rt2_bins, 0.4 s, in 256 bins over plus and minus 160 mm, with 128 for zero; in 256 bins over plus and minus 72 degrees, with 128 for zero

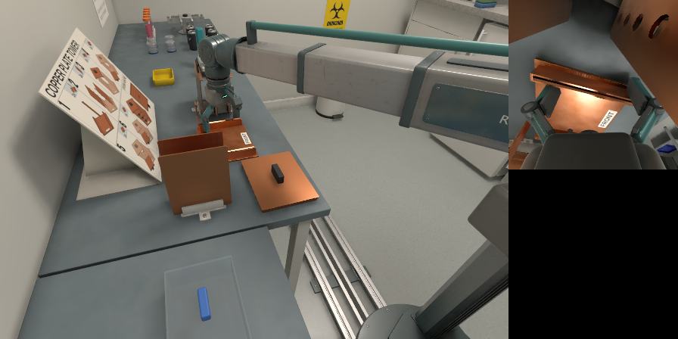R 474 -677 11, 1 0 -100, -93 -36 -1, 96. Base. Camera 583 58 480, -21 -72 -66, -96 28 0

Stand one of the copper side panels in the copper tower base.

0 128 128 157 128 128 134 0 128 128 128
